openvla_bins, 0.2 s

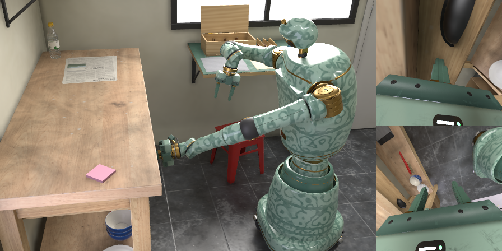R 168 -141 1931, -21 89 39, 97 17 14, 60. L -190 137 1709, -98 18 -9, 12 86 49, 0. Base. Camera 1737, 1 -87 -49

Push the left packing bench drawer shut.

128 128 128 128 128 128 139 128 128 128 128 128 128 0 128 128 128
